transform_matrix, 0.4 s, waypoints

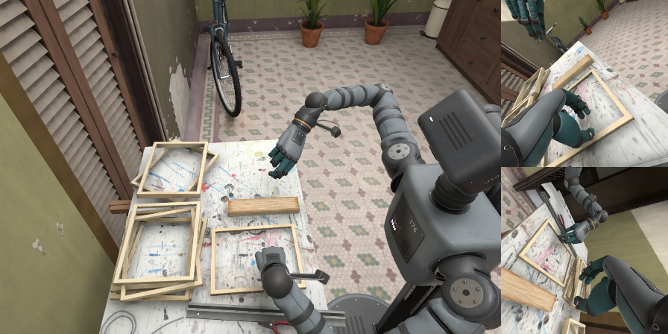R 397 -249 200, 60 0 -80, 17 98 13, 32, tips 15 24 124, 24 70 126, 6 70 125, -10 40 66, -21 39 60. L 413 3 48, 0 -5 -100, 1 100 -5, 25, tips 15 -26 125, 24 -67 125, 6 -66 125, -10 -40 66, -22 -39 60. Camera 481 420 896, -1 -70 -72, -100 4 -2
right matrix: -0.785 0.168 0.596 0.397 0.211 0.977 0.003 -0.249 -0.583 0.128 -0.803 0.200; gripper: 0.032; thumb: 0.015 0.024 0.124; index: 0.024 0.070 0.126; middle: 0.006 0.070 0.125; ring: -0.010 0.040 0.066; little: -0.021 0.039 0.060
left matrix: -1.000 0.008 0.002 0.413 0.007 0.999 -0.049 0.003 -0.003 -0.049 -0.999 0.048; gripper: 0.025; thumb: 0.015 -0.026 0.125; index: 0.024 -0.067 0.125; middle: 0.006 -0.066 0.125; ring: -0.010 -0.040 0.066; little: -0.022 -0.039 0.060

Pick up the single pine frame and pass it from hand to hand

right matrix: -0.785 0.168 0.597 0.396 0.211 0.977 0.002 -0.248 -0.583 0.128 -0.803 0.200; thumb: 0.015 0.023 0.124; index: 0.024 0.069 0.125
left matrix: -1.000 -0.010 -0.001 0.448 -0.010 0.999 -0.047 0.022 0.001 -0.047 -0.999 0.045; little: -0.022 -0.040 0.060
